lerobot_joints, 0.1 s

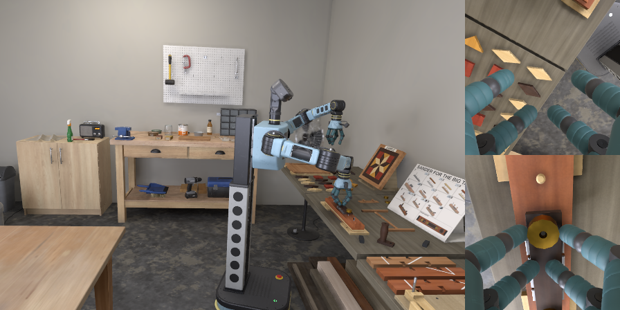R joints 83 24 -99 97 -98 80 -119, 440 -41 73, 0 0 -100, 97 23 0, 25, tips 19 -20 131, 19 22 131, -19 10 131, -19 -11 131. L joints 121 63 -92 113 114 -107 100, 394 251 347, 0 -1 -100, -69 -73 0, 48, tips 19 32 131, 19 -32 131, -19 -13 131, -19 12 131. Torso joints 680. Base. Camera 236 -1767 660, -22 95 -21, 97 23 4
{"right_j1.pos": 83.1, "right_j2.pos": 23.7, "right_j3.pos": -98.5, "right_j4.pos": 96.8, "right_j5.pos": -97.6, "right_j6.pos": 79.7, "right_j7.pos": -119.3, "right_grip.pos": 22, "right_thumb_x.pos": 18.7, "right_thumb_y.pos": -19.5, "right_thumb_z.pos": 130.7, "right_index_x.pos": 18.6, "right_index_y.pos": 21.8, "right_index_z.pos": 130.8, "right_middle_x.pos": -18.6, "right_middle_y.pos": 10.2, "right_middle_z.pos": 131.1, "right_ring_x.pos": -18.6, "right_ring_y.pos": -10.6, "right_ring_z.pos": 131.0, "left_j1.pos": 121.4, "left_j2.pos": 62.7, "left_j3.pos": -92.3, "left_j4.pos": 113.0, "left_j5.pos": 113.9, "left_j6.pos": -107.1, "left_j7.pos": 100.4, "left_grip.pos": 43, "left_thumb_x.pos": 18.5, "left_thumb_y.pos": 32.1, "left_thumb_z.pos": 130.8, "left_index_x.pos": 18.6, "left_index_y.pos": -32.0, "left_index_z.pos": 130.7, "left_middle_x.pos": -18.6, "left_middle_y.pos": -12.6, "left_middle_z.pos": 130.6, "left_ring_x.pos": -18.6, "left_ring_y.pos": 12.5, "left_ring_z.pos": 131.0, "t1.pos": 680.1, "forward.pos": 0.0, "left.pos": 0.0, "turn_left.pos": 0.0}

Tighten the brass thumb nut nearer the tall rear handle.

{"right_j1.pos": 83.1, "right_j2.pos": 23.7, "right_j3.pos": -98.5, "right_j4.pos": 96.7, "right_j5.pos": -97.6, "right_j6.pos": 79.7, "right_j7.pos": -119.3, "right_grip.pos": 23, "right_thumb_x.pos": 18.7, "right_thumb_y.pos": -20.4, "right_thumb_z.pos": 130.8, "right_index_x.pos": 18.6, "right_index_y.pos": 21.9, "right_index_z.pos": 130.8, "right_middle_x.pos": -18.6, "right_middle_y.pos": 5.2, "right_middle_z.pos": 131.1, "right_ring_x.pos": -18.6, "right_ring_y.pos": -5.6, "right_ring_z.pos": 131.0, "left_j1.pos": 121.4, "left_j2.pos": 62.7, "left_j3.pos": -92.3, "left_j4.pos": 113.0, "left_j5.pos": 113.9, "left_j6.pos": -107.1, "left_j7.pos": 100.4, "left_grip.pos": 43, "left_thumb_x.pos": 18.5, "left_thumb_y.pos": 32.1, "left_thumb_z.pos": 130.6, "left_index_x.pos": 18.6, "left_index_y.pos": -32.2, "left_index_z.pos": 130.8, "left_middle_x.pos": -18.6, "left_middle_y.pos": -13.0, "left_middle_z.pos": 130.6, "left_ring_x.pos": -18.6, "left_ring_y.pos": 13.2, "left_ring_z.pos": 130.3, "t1.pos": 680.1, "forward.pos": 0.0, "left.pos": -0.1, "turn_left.pos": 0.0}
